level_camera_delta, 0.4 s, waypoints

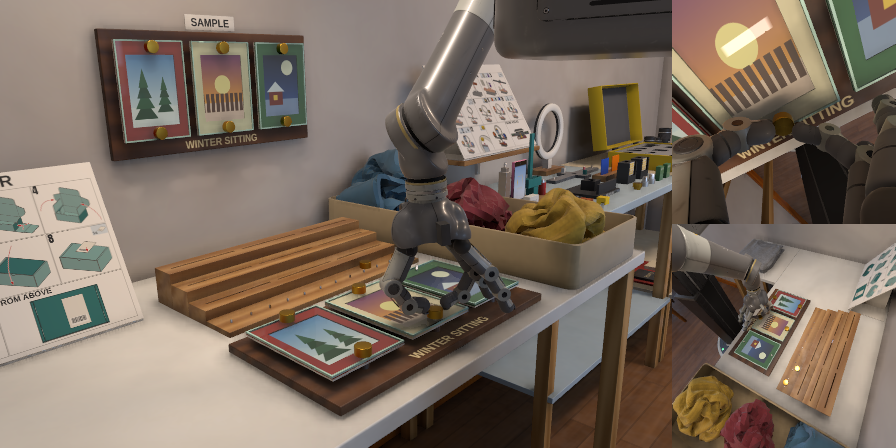R 143 349 812, 9 100 2, 98 -9 20, 17, tips 0 -21 158, 30 103 173, 0 19 160, -30 103 172. Camera 401, -1 25 97, 100 3 0

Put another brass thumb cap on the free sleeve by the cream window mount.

R500501500500500500510t500494500i500500499m500506500r500500500
